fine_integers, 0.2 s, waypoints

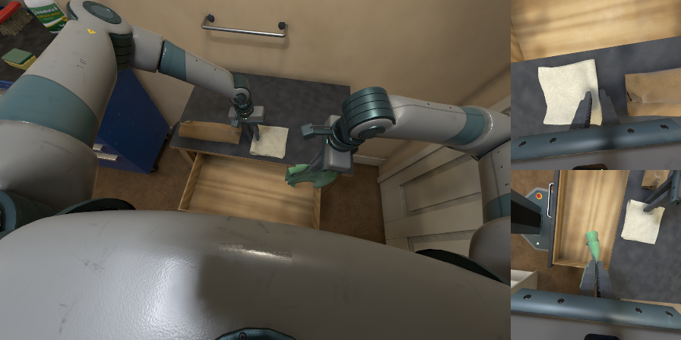R 388 -131 955, 8 7 -99, 100 0 8, 5. L 582 86 776, 0 -19 -98, 0 98 -19, 19. Base. Camera 116 9 1472, 41 6 -91, 15 -99 0
38822,-13076,95536,22064,22175,1690,505,58226,8606,77636,50,31248,-3014,1934,0,0,0

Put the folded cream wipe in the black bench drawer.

38823,-13080,95542,22073,22166,1686,512,58170,8312,77485,48,31220,-3420,1784,-2,0,0
